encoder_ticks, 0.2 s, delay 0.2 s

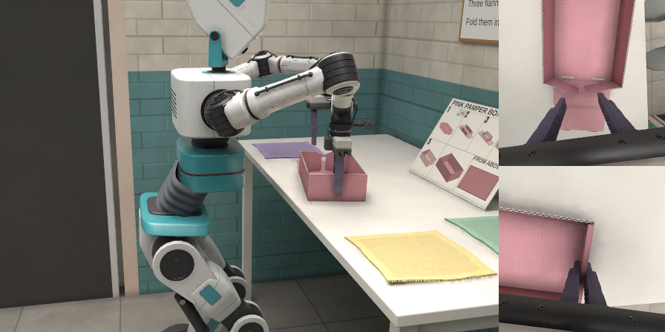R joints 120 35 -124 114 107 -68 81, 403 -157 39, 0 -2 -100, -22 -97 2, 9. L joints 106 35 -97 95 103 -91 -31, 474 152 115, 0 0 -100, -100 2 0, 66. Torso joints 266. Base. Camera -202 -1582 536, 22 94 -27, 97 -22 1
3409,2444,638,3346,3264,1278,2975,9,3255,2441,947,3128,3222,1007,1692,66,266,0,0,2048

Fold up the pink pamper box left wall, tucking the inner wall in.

3407,2429,635,3340,3264,1270,2980,7,3272,2482,916,3118,3234,1017,1814,75,264,0,0,2048
